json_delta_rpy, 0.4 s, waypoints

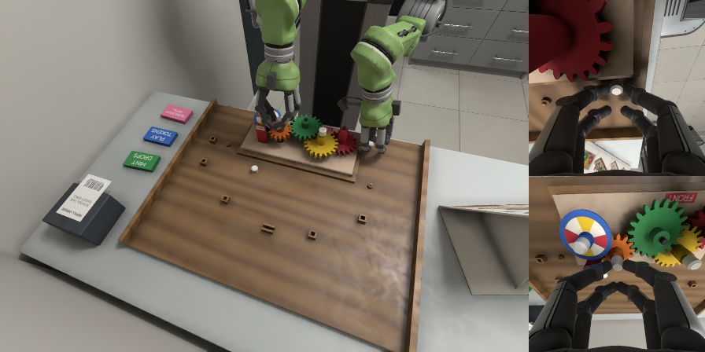R 405 -57 122, 26 1 -97, -1 100 1, 13, tips 18 -14 146, 18 15 146, -18 5 146, -18 -6 146. L 329 194 35, 3 26 -97, -99 13 0, 16, tips 19 15 146, 18 -17 146, -18 -15 146, -18 14 147. Base. Camera 838 122 596, -48 -26 -84, -35 93 -9

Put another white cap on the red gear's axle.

{"right": {"position": {"x": -0.1, "y": 0.0, "z": -0.8}, "grip": 0.00, "thumb": {"thumb_x": 0.0, "thumb_y": 8.7, "thumb_z": -3.7}, "index": {"index_x": 0.0, "index_y": -12.6, "index_z": -4.7}, "middle": {"middle_x": 0.0, "middle_y": -11.7, "middle_z": -5.8}, "ring": {"ring_x": 0.0, "ring_y": 10.9, "ring_z": -5.6}}, "left": {"position": {"x": 0.1, "y": 0.0, "z": 0.0}, "grip": 0.14, "thumb": {"thumb_x": 0.0, "thumb_y": 1.0, "thumb_z": 0.0}, "index": {"index_x": 0.0, "index_y": -1.0, "index_z": 0.0}, "middle": {"middle_x": 0.0, "middle_y": 6.3, "middle_z": 0.0}, "ring": {"ring_x": 0.0, "ring_y": -7.8, "ring_z": 0.0}}, "base": {"forward": -0.1, "left": 0.1, "turn_left": 0.0}}
